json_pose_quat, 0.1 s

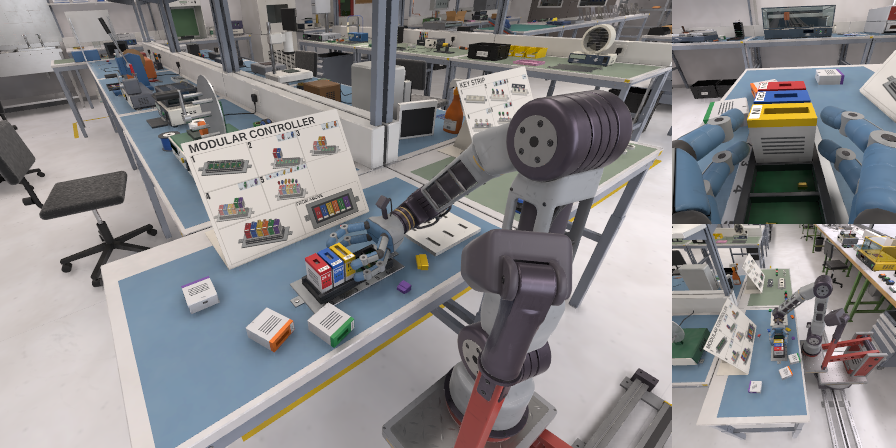R 601 165 54, 1 98 -20, 100 -1 -1, 71, tips 18 -45 146, 18 42 146, -18 43 146, -18 -44 146. Base. Camera 137 493 520, 69 -46 -55, -57 -82 -4
{"arm": {"position": [0.601, 0.165, 0.054], "rotation": [0.448, -0.552, -0.544, -0.446], "gripper": 0.071, "thumb": [0.018, -0.045, 0.146], "index": [0.018, 0.042, 0.146], "middle": [-0.018, 0.043, 0.146], "ring": [-0.018, -0.044, 0.146]}, "base": [0.000, 0.000, 0.000]}

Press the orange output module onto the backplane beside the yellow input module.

{"arm": {"position": [0.601, 0.165, 0.055], "gripper": 0.072, "thumb": [0.019, -0.044, 0.146], "index": [0.018, 0.044, 0.146], "middle": [-0.018, 0.044, 0.146]}}
